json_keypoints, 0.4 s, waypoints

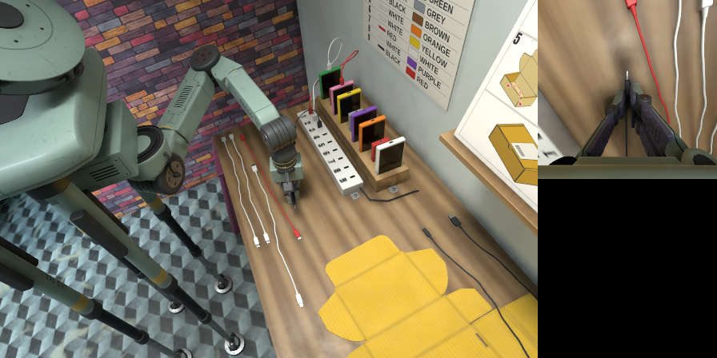R 550 -70 19, -1 0 -100, -97 25 1, 7. Base. Camera 475 -664 798, 2 66 -75, 94 -27 -20
{"arm": {"points": [550.6, -70.3, 139.4, 562.9, -73.8, 19.3, 536.6, -67.1, 19.5]}, "base": [0.0, 0.0, 0.000]}

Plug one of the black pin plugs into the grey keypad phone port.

{"arm": {"points": [558.0, -56.5, 246.6, 570.7, -57.6, 126.5, 544.3, -55.5, 126.6]}, "base": [-0.2, 0.0, 0.000]}
